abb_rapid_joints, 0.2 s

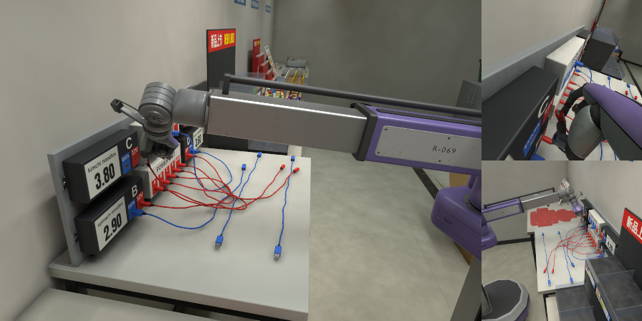R joints 13 97 281 -38 -82 108, 837 -301 1020, 39 -10 -92, -37 -93 -5, 0, tips 17 37 105, 21 58 104, 7 32 70, -7 29 63, -17 31 56. Torso joints 618. Base. Camera 757 489 1354, -19 -90 -39, -98 20 2
MoveAbsJ [13.2,96.5,280.9,-37.5,-81.6,107.7], vmax, fine, tool0;
g_MoveTo 0.0;
Set_thumb [16.6,36.8,104.6];
Set_index [21.0,58.3,104.3];
Set_middle [7.1,32.2,69.6];
Set_ring [-7.5,28.9,63.4];
Set_little [-17.0,30.7,56.2];
Set_torso [618.4];
Set_base [0.0,0.0,0.0];

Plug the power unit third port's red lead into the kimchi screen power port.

MoveAbsJ [13.1,96.6,273.1,-37.5,-81.9,107.7], vmax, fine, tool0;
g_MoveTo 0.1;
Set_thumb [18.2,41.2,100.8];
Set_index [20.3,51.6,100.3];
Set_middle [7.0,32.4,70.2];
Set_ring [-7.9,29.1,62.7];
Set_little [-16.5,31.0,57.3];
Set_base [-0.2,0.1,0.0];
